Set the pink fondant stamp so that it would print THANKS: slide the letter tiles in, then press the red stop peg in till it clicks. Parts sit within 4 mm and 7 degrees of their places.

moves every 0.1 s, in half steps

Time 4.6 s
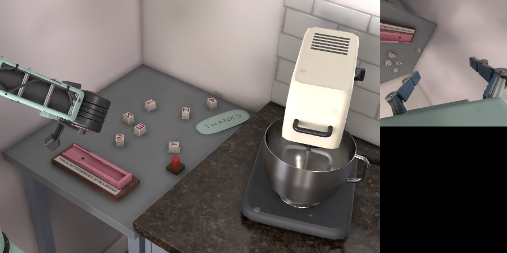C538 R423700521452547574414458471138e390619436

hold
B502498506
B507492521
B513486538
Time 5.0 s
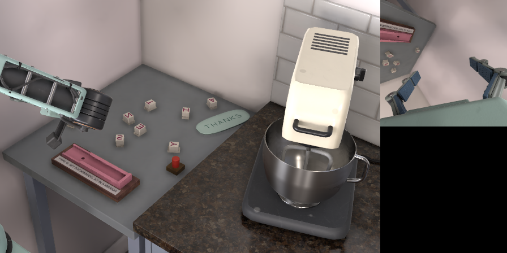C538 R422700523449547572415458467138e392619436

B516482547
B515484543
B510490528
hold
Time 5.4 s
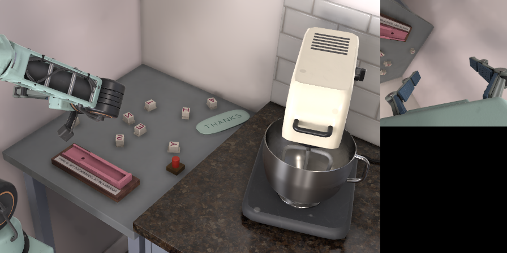C538 R422700527441547566419458459138e402619438

hold
hold
hold
hold
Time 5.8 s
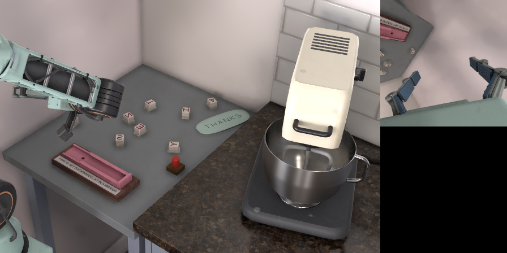C538 R422700527442547566419458459138e402619438

R512500513499496498460
R527502532498488499460
R543506553497470495460
R552508563495454489460
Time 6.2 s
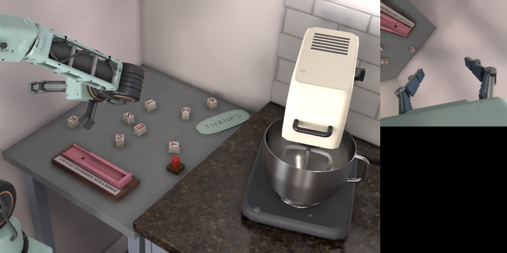C538 R428701535433550555426460447112e409619453

R553512565494446485460
R545512560497444482460
R540512556499444480460
R539510552502442477468
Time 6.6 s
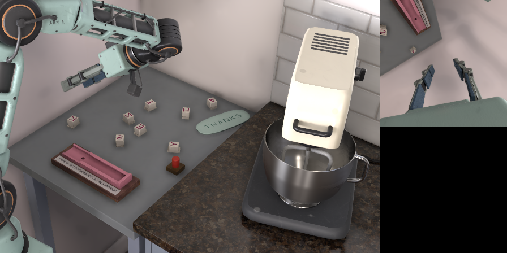C538 R438704548424562521450466420054e422627483

R536510550504444476500
R534512549508446475500
R531512546510446475500
R528512544512446474500
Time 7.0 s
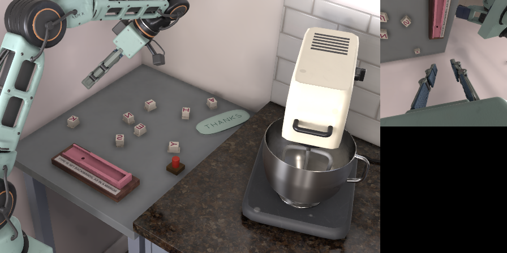C538 R446706558434575493484477404044e429638500

R528512542514448474500
R528512542518448474500
R525512539520448474500
R524514537520448476500
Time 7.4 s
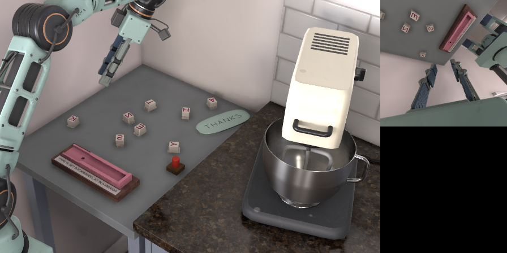C538 R451709567455588482521490403044e429646509

R526514536522448475500
R526516536525448477500
R525514533525448479500
R527516530526448481500
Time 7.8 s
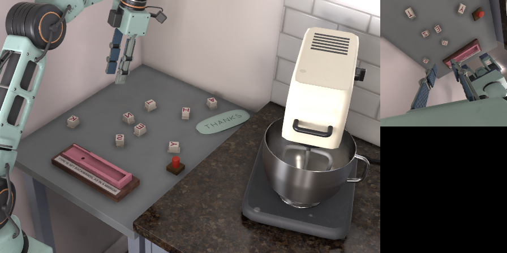C538 R457713575478596485557501418044e426646511

R527516532528448482500
R527518530529448484500
R527518530527448486500
R529520530527446486500
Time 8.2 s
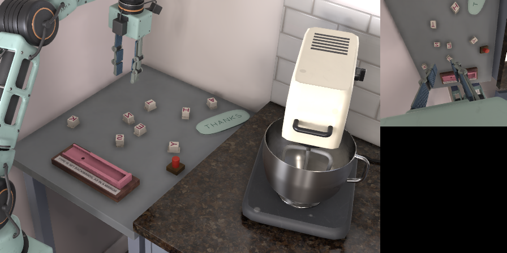C538 R463717582491600500585507448044e423642507

R531522529528446488500
R531522529527446491500e508490483
R531524531525444493500
R531524531523442494500
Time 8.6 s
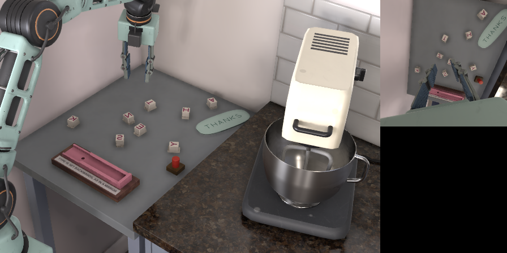C538 R470722589494598517599508490044e426640503

R533526530522442496500
R534528532520442497500
R534532534518442497500
R534534534516440498500
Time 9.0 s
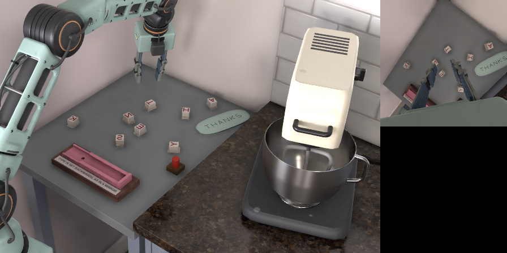C538 R477729596485595526594505535044e436645505

R534538532514442496500
R528540528510450497500
R517534518506466498500
R509524510504484499500
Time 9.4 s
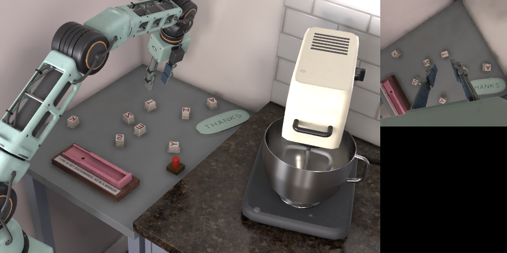C538 R482737601478594526578501563044e447658510

R501510504
hold
hold
hold
hold
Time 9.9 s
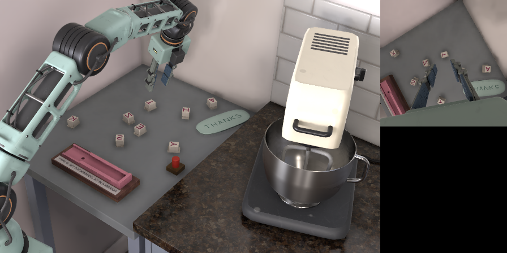C538 R482737601478594527578500563044e447659510

R494518510
R489540522499498498500
R485560529
R485566529
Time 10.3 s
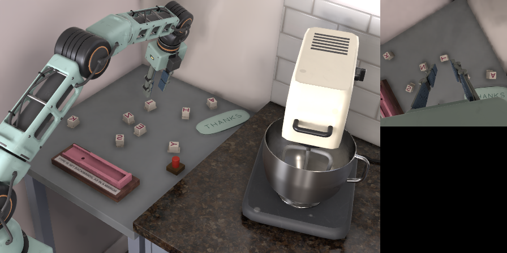C538 R480747606478594526577500564044e447663514

R487562522
R488552518500500500500
R491538513
R494526510
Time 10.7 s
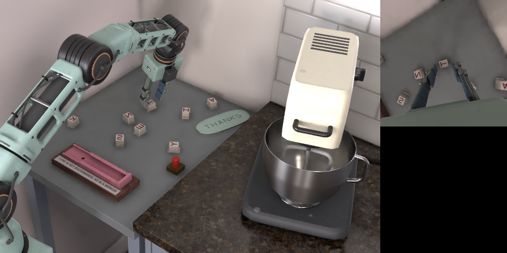C538 R477758609478594526577500564044e448669518

R497518505
R497512503
hold
hold
hold
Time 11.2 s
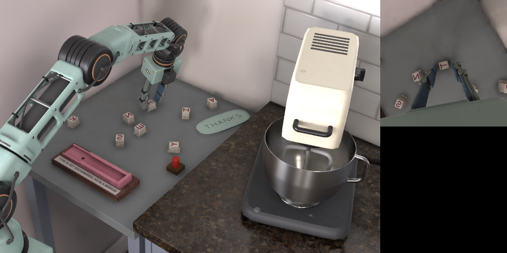C538 R477760610479594526577500564044e448670518

hold
hold
R500500500500500500474
hold
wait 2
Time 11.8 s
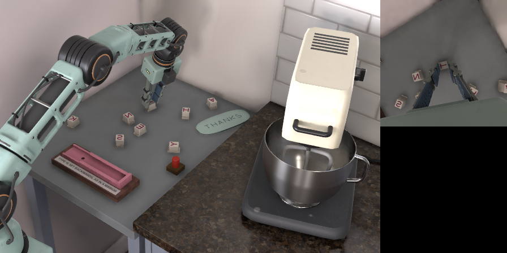C538 R477760610479594526577500564025e448670518

hold
hold
R499496498
R498486494500500500490
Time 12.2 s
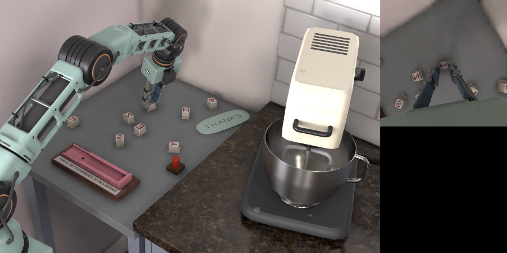C538 R477759610478594526577500564025e447670518

R487472476
R467460447
R450456420500502500500e459390441
R442464406498506501500
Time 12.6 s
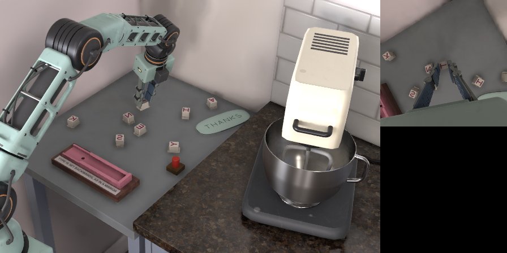C538 R470752599479594528578499563024e442653509

R436474399498512501500
R433480396499520502500
R433484398497532503500
R433490406497546503500
